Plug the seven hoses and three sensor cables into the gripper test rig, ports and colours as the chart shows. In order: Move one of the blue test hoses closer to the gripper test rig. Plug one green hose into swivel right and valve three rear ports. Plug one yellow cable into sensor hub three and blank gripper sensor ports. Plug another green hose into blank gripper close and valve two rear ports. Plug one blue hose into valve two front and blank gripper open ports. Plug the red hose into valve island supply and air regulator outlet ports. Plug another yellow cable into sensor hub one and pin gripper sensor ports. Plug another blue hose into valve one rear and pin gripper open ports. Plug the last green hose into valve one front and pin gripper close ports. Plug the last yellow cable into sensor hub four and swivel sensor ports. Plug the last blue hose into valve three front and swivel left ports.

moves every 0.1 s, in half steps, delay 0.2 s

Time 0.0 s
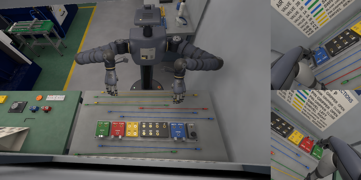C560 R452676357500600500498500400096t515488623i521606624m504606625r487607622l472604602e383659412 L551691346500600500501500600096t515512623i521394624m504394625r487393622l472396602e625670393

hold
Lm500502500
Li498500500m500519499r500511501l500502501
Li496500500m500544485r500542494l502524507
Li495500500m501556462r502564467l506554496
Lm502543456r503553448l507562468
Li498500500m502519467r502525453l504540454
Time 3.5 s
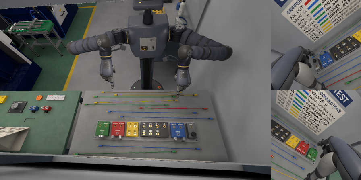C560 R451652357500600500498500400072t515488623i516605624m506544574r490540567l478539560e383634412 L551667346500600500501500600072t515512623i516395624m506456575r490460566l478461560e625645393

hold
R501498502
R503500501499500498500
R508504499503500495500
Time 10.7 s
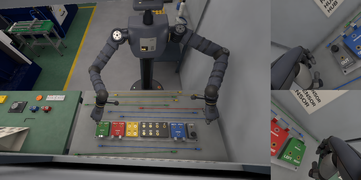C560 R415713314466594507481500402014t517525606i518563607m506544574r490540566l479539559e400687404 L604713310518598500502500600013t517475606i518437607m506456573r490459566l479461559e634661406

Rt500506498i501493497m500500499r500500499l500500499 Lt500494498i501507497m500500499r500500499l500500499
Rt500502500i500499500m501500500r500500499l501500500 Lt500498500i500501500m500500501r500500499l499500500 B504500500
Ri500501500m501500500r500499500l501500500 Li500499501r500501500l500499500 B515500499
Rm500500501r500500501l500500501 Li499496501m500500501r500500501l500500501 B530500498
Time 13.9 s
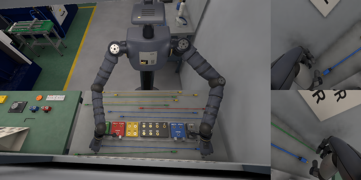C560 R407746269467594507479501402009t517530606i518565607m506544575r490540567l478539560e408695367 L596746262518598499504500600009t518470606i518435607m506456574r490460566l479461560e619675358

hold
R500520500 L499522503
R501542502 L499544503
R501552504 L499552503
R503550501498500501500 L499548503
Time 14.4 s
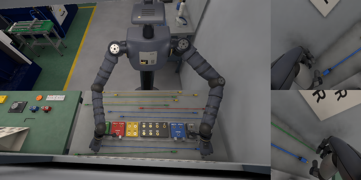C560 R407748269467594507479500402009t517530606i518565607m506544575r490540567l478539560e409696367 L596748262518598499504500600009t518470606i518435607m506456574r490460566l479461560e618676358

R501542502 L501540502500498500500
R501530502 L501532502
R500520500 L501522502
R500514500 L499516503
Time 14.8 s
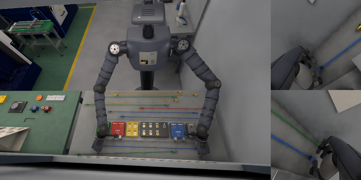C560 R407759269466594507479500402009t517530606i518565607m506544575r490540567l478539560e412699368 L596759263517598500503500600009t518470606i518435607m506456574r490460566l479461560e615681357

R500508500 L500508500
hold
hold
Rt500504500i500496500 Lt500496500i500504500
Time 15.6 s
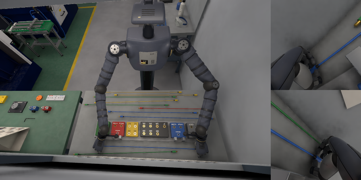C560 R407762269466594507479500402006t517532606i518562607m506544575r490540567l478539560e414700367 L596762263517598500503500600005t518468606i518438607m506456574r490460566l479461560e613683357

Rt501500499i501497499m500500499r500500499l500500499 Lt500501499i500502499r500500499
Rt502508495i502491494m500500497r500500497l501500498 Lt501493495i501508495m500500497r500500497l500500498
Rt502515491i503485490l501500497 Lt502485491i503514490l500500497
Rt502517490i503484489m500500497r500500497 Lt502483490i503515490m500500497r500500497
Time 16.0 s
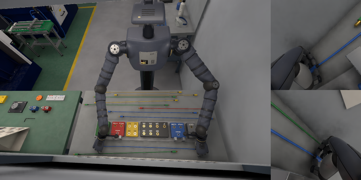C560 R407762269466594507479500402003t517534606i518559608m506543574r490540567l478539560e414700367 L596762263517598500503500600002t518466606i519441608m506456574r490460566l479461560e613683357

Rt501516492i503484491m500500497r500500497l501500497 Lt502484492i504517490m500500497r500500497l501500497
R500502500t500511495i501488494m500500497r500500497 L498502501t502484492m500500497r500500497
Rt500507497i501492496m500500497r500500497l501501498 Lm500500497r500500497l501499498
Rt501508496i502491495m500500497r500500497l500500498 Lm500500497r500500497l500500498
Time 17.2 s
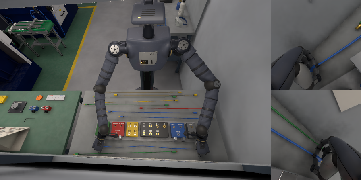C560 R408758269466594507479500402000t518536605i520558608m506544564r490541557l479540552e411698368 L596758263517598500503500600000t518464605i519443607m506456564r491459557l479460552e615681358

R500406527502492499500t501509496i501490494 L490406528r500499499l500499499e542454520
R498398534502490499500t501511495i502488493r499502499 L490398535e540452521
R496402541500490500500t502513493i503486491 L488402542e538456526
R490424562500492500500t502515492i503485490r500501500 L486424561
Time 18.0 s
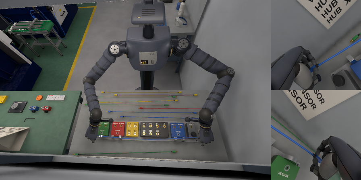C560 R406723286465594503490499400001t519536605i518558608m506545562r490543556l478542551e391688382 L591724280518598499503500600000t518464605i519443607m506455563r490458556l478458551e632665369

R478512608 L482512607
R479512605501498497500e446412588 L482512607
R481516605501496497500 L483516604
R482534596502496499500 L486536595
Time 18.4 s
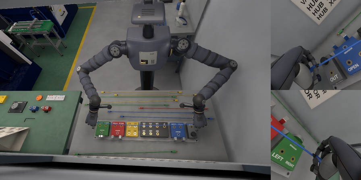C560 R401724310465594502493499400001t518536605i518558608m506545562r490543556l478542551e378679403 L587724303518598499503501600000t518464605i519443607m506455563r490458556l478458551e639663382

R484556581 L489558579503502501500e509500527
R488582554t501515492i504484489 L496582552
R492598528t501511495i503487492r500500499 L502598527
R495600512t500506497i502491494m500500499 L502600514
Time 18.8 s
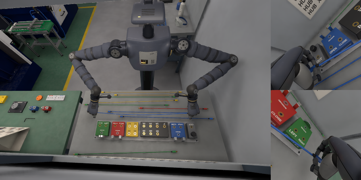C560 R397732331465594501496499400001t518536605i518558608m506545562r490543556l478542551e371658416 L584732324517598499503500600000t518464605i519443607m506455563r490458556l478458551e643662391

R497592509500498500500 L503590510
R499572509t500508496i502490493m500499500 L502572508
R499550504t500511495i502488492m500500501 L501550504
R500534500t500512495i503487492 L501534502
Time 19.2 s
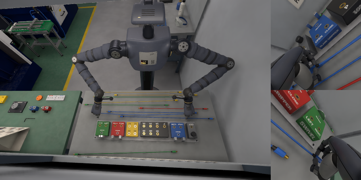C560 R396753335466594501496500400001t518535606i518557608m506545562r490543555l478542550e373669417 L584753329517598500503499600000t518464605i519443607m506455563r490458556l478458551e641670390

R500522500t500509496i501490494 L500522500t502488494i503514491r500499500
R500510500t501502499i495496497 L499512498t501496498i501505497r500499500
Rt502499500i499501500m500500499 Lt500501500i500499500r500501500
Rt502497500i499502500 Lt500502500i500498500r500501500
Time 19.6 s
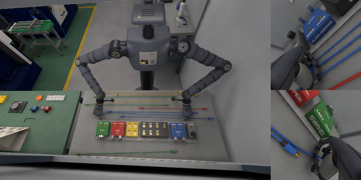C560 R396762335465594501497500400001t516536605i520557608m506545563r490543555l478542550e375675418 L584761329517599500503500600000t518464605i519443607m506455563r490458556l478458551e639674389

Rt501496501i499503500 Lt500503500i500497500
Rt500495500i499504499 Lt500504500i500497500
Ri499504500 Lt500505501i499495500m500501505r500501502l501502502
Rt500499500i499504500m500499504r500498502l500499502 Lt500503501m500502507r500501506l500502505
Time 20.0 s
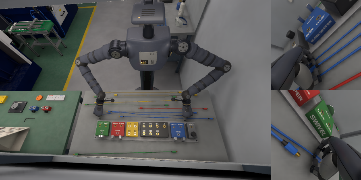C560 R396762336465594501497500400004t518533606i519559608m506545562r490543555l478542550e375676418 L584762329517599500504500600003t518466605i518440608m506455563r490458556l478458551e639675389

R500500500m500498507r500499504l500499503 Lm500501509l500501504
Rm500499508r500498507l501498506 Lm500500506r500501504l500501506
R500498500t499497500i499503500m500499507r500500505l501498505 L500498500t500503500i500498500m500499504r500500502
R500492500m500500506r500499503l500500502 L500492500i500498500r500500502l501501504
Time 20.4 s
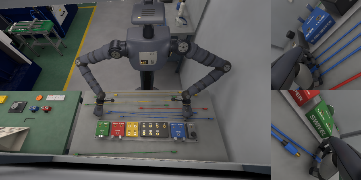C560 R396762336465594501497500400010t518529606i518564608m506545564r490542556l478541551e375676418 L584762329517599500504500600009t518471606i518436608m506457568r490459560l478460554e639675389

R500482500i500502500r500500502l501499503 L500482500m500500502r500500502
R500468500r500500502l500500502 L500468500r500500502
R500456500t500501501r500499504l501500503 L500454500t500497501i500502500r500500503e509472503
R500444500t501505499i501495498r500499502l500500501 L503444501t500496499i501505498m500500499r500500501
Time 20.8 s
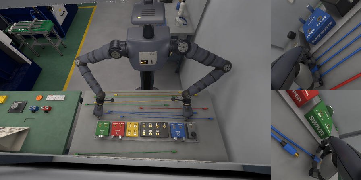C560 R396760335465594501497500400013t517527606i517567608m506543573r490541562l478539556e374674418 L584760329517599500504500600013t518473606i518433608m506456574r490460563l479461559e639674389

R500440500t500503500i500497500r500499502l500500501 L500442500t500497500i500502500m499500500r500500501
R500462500t501505498i501494498m500500499r500500499l501500500 L500462500t500495498i501505498m500500499r500500499l500499499
R500488500t500499501i500501501m500500501r500500501l501500501 Lt500500501i500499501m500500501r500500501l500499500
Rt500503499i501496499m500500499r500500499l501500499
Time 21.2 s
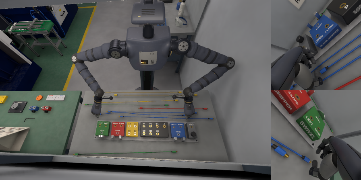C560 R396750335465594501497500400010t518529606i518565607m506543574r490540565l479539559e372665418 L585750329517599500503500600009t518471606i518436607m506457574r490460565l479461559e642667391

Rt499498501i499502501m500500501r500500501l500500501 Ll500500501
hold
Rt500498501l500500501
R501500502
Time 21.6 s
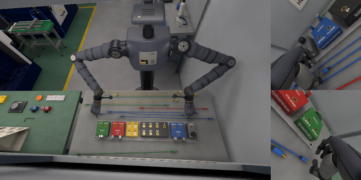C560 R396747335465594501497500400006t518532606i518562607m506543573r490540565l479539559e371663417 L585747329517599500503500600008t518470606i518436607m506457574r490460566l479460559e642667391

R501498502 L501500502
hold
R501500502
hold
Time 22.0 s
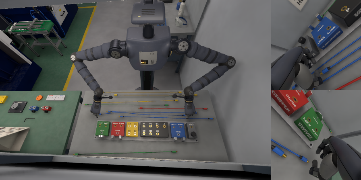C560 R396747336465594501497500400009t518530606i518564608m506543574r490540566l479539560e371663418 L585747329517599500504500600009t518470607i518436608m506457575r490460566l479461560e642667391

hold
R471478495501504508500t499492500i499508500 L470478478499500498500t499508500i499492500
R442456489501506516500t498483504i498517503 L437456455498500494500t497517504i497484503
R430448485502506520500t497482511i498523515 L424448447500500494500t497518511i497477515
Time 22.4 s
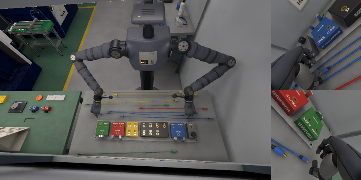C560 R396747336465594501497500400009t518530606i518564608m506543574r490540566l479539560e371663418 L585747329517599500504500600009t518470607i518436608m506457575r490460566l479461560e642667391

R428450485504508520500t498479516i498524517 L424448447500500494500t498521516i498476517e452522417
R431448486502508520500t500475513i499525511 L427448448500502494500t500525513i500474511
R433448488502508520500t501477506i501517502 L429448449500502494500t501523506
R431446488502508520500t500486500i501509499 L429448449500500494500t500514500
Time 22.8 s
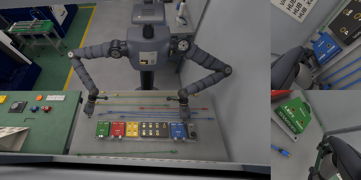C560 R382736333453588505491501400041t515511617i515589622m506543574r490540566l479539560e370655417 L570736318521598499503500600041t515490617i515411622m506457575r490460566l479461560e634673376

R431448488502506520500 L427448450500500494500
R431450486502506520500 L427448448498500494500i500498499
R431450486502508520500t500499500 L427450448498502494500t500501500
R431450488502508520500 L427448450498502494500e421480437
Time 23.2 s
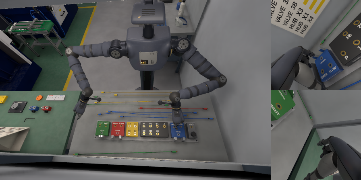C560 R366724331440580509486501401071t515489623i515606624m506543574r490540566l479539560e370649417 L554725307526597499504500600070t515511623i515397625m506457575r490460566l479461560e620675359

R436452489502506520500 L433452454500500494500
R462472493502504512500 L459472471499500496500
R489492497
L503500501
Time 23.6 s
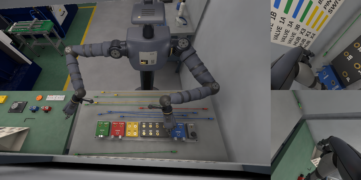C560 R350713328430570514480500402072t515488623i515606624m506543574r490540566l479539560e370647417 L538714296530595499505500600070t515512623i515398625m506457575r490460566l479461560e603672345

hold
hold
hold
hold
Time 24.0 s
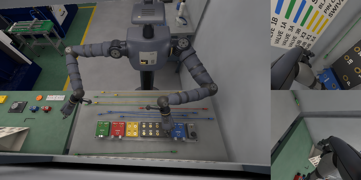C560 R349712328429569515480500402072t515488623i515606624m506543574r490540566l479539560e370648417 L537712295531595498505500600070t515512623i515398625m506457575r490460566l479461560e601671344

hold
hold
B500500499
R500500500 B503500490
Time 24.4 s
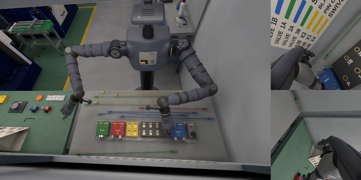C560 R349712328429569515480500402072t515488623i515606624m506543574r490540566l479539560e370648417 L536713295531595498505501600070t515512623i515398625m506457575r490460566l479461560e601671344

B507500474
R496502499 L495500497 B512500457
R494504500500500500500 B515499444
R496504501 B517499437
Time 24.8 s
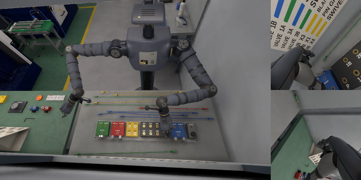C560 R347711330429569516478500403072t515488623i515606624m506543574r490540566l479539560e369648421 L534712293530595497507501600070t515512623i515398625m506457575r490460566l479461560e598671339

R499500503 B517499438
B516499444
R503498501 B513499453
B508500468
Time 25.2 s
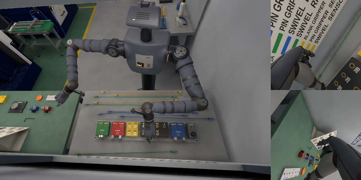C560 R330712353433568528461500408072t515488623i515606624m506543574r490540566l479539560e368647439 L508713284530595492524500597070t515512623i515398625m506457575r490460566l479461560e578671318

R502498499 B504500487
R504498499 L507498502 B502500506
L506498500 B503500522
B506500537
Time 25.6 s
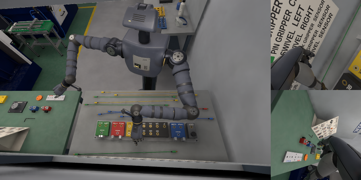C560 R320712372437569536450500413072t515488623i515606624m506543574r490540566l479539560e369647450 L488713281529595489536500593070t515512623i515398625m506457575r490460566l479461560e565671307

R504498492 L503502495 B509500549
R501500491 L503504495 B511500559
B513501566
R502498499 L504500501 B513501570
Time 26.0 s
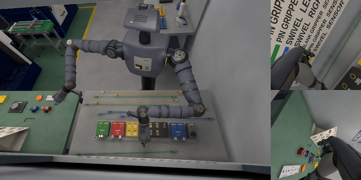C560 R326712350434569530459500409072t515488623i515606624m506543574r490540566l479539560e366648433 L503712277530595491526501596070t515512623i515398625m506457575r490460566l479461560e576671312

B513501569
B512501564
R501500502500498500500 B510500556
B508500545
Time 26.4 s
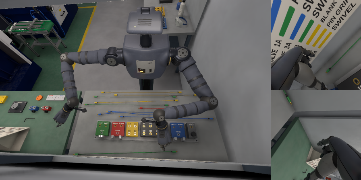C560 R344712308429569515479500402072t515488623i515606624m506543574r490540566l479539560e366649398 L532713274531595498506500600070t515512623i515398625m506457575r490460566l479461560e597671323

L497498503 B506500532
R497498503 L496498501 B504500518
R497498503 L496498501
R495500504 L496498501
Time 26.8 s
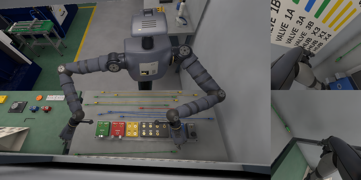C560 R361712282427568505494500400072t515488623i515606624m506543574r490540566l479539560e370648374 L552713275530595502491500600070t515512623i515398625m506457575r490460566l479461560e609671333

hold
hold
R503500501500502500500
hold
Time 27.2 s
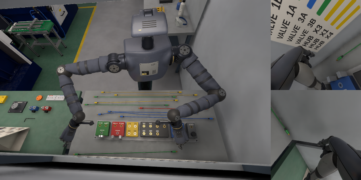C560 R362712281427568504495500400072t515488623i515606624m506543574r490540566l479539560e370647373 L553712275531595502490501600070t515512623i515398625m506457575r490460566l479461560e609671334

hold
hold
R501528489500504494500 L495524491512500492500
R503556478503508489500 L490548482526502481500
